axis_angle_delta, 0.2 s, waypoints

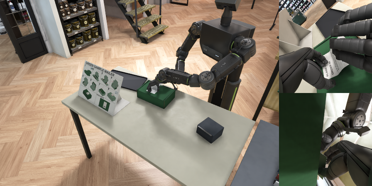R 467 -180 119, 83 -49 -26, 49 44 76, 18, tips 13 23 104, 18 54 105, 4 53 105, -10 55 102, -23 54 91. L 518 -132 92, -4 6 -100, -62 78 8, 44, tips 13 -11 105, 18 -68 106, 3 -67 105, -11 -68 102, -23 -70 92. Base. Camera 1142 898 1023, -34 -71 -62, -88 47 -5

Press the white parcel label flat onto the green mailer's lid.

right position: -0.4 -0.2 -0.3; rotation: 0.52 -0.85 0.00 0.7; gripper: 2.7; thumb: -0.1 -0.7 0.0; index: 0.0 0.1 0.0; middle: 0.0 0.3 0.0; ring: 0.0 0.3 0.0; little: 0.0 0.5 0.0
left position: 0.0 0.1 -0.4; rotation: 0.65 0.75 0.12 0.7; gripper: 4.6; thumb: 0.0 0.0 0.0; index: 0.0 -0.1 0.0; middle: -0.1 -0.4 0.1; ring: 0.0 0.0 0.0
base: 0.0 0.0 0.0
